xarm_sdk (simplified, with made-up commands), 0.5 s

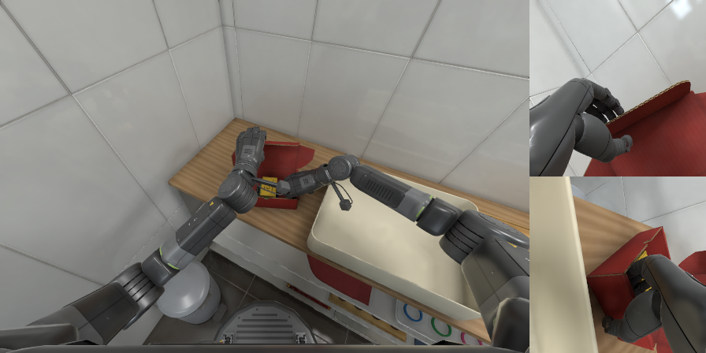R 502 -115 833, 41 4 -91, -22 97 -6, 40, tips 15 19 124, 20 75 126, 4 74 125, -13 74 121, -27 77 109. L 556 9 1015, 76 -16 -63, -63 5 -77, 30, tips 15 -25 124, 21 -70 125, 3 -70 126, -12 -70 121, -28 -72 109. Base. Head 0 50. Camera 71 -1 1450, 64 0 -77, 0 -100 0
right.set_servo_cartesian([502.2, -114.7, 832.8, -176.4, 23.8, -165.7])
right.set_gripper_position(357)
right.move_thumb(14.6, 18.9, 123.9)
right.move_index(20.5, 74.5, 125.6)
right.move_middle(4.2, 74.0, 125.0)
right.move_ring(-12.6, 74.4, 121.4)
right.move_little(-27.2, 76.7, 109.4)
left.set_servo_cartesian([555.9, 8.8, 1015.3, -129.3, -3.8, -99.1])
left.set_gripper_position(266)
left.move_thumb(15.2, -24.7, 124.3)
left.move_index(20.6, -69.7, 125.2)
left.move_middle(3.5, -69.6, 125.8)
left.move_ring(-12.4, -70.1, 121.5)
left.move_little(-27.8, -71.8, 108.9)
base.move(0.0, 0.0, 0.0)
head.move(0.0, 50.0)

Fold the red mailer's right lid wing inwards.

right.set_servo_cartesian([496.2, -115.4, 871.6, -176.0, 23.7, -165.0])
right.set_gripper_position(359)
right.move_thumb(14.6, 19.1, 124.0)
right.move_middle(4.2, 74.1, 124.9)
right.move_ring(-12.6, 73.8, 121.2)
right.move_little(-26.8, 76.2, 109.5)
left.set_servo_cartesian([525.7, 13.6, 1031.7, -132.2, -2.2, -100.9])
left.set_gripper_position(268)
left.move_thumb(15.3, -24.4, 124.3)
left.move_index(20.6, -69.8, 125.1)
left.move_middle(3.5, -69.7, 125.7)
left.move_ring(-12.3, -70.1, 121.5)
left.move_little(-28.3, -71.8, 109.6)
base.move(-0.1, 0.0, 0.0)
